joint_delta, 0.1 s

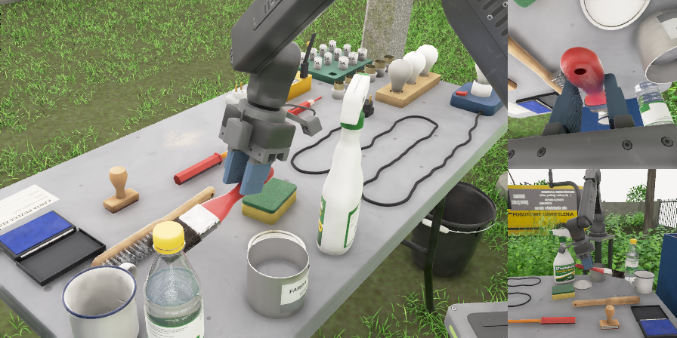R joints -33 45 89 23 49 70, 394 271 126, -18 24 -95, -79 -61 -1, 28. Camera -252 322 544, 85 -9 -52, -9 -100 3

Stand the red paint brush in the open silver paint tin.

R466406581377482638473
